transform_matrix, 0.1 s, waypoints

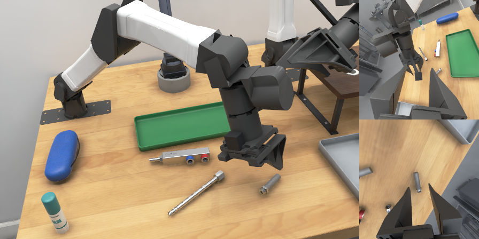R 445 120 54, 31 18 -93, 73 58 36, 42. L 338 185 222, 33 -83 -45, -81 0 -59, 54. Camera 910 -123 565, -79 11 -61, 19 98 -7
right matrix: -0.606 0.733 0.311 0.445 0.794 0.581 0.179 0.120 -0.049 0.355 -0.933 0.054; gripper: 0.042
left matrix: -0.489 -0.808 0.328 0.338 -0.555 -0.001 -0.832 0.185 0.673 -0.589 -0.448 0.222; gripper: 0.054

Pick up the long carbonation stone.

right matrix: -0.605 0.733 0.311 0.448 0.794 0.580 0.180 0.120 -0.049 0.356 -0.933 0.048; gripper: 0.031
left matrix: -0.487 -0.809 0.329 0.338 -0.562 0.001 -0.827 0.185 0.669 -0.588 -0.455 0.222
